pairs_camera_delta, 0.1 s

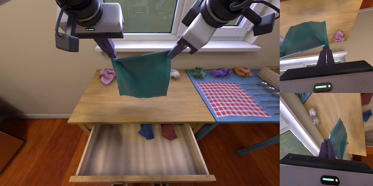R 121 -146 359, -18 9 98, -57 80 -18, 3. L -103 -146 358, 1 9 100, -100 0 1, 4. Base. Head 0 45. Camera 1290, 0 -71 -71

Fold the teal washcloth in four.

R: position x=+2 y=+2 z=-1 rotation rx=+0.1 ry=+0.3 rz=+0.1 grip=-3 | L: position x=-2 y=+2 z=-1 rotation rx=+0.0 ry=-0.5 rz=+0.2 grip=-4 | base forward=+0 left=+0 turn_left=+0.0
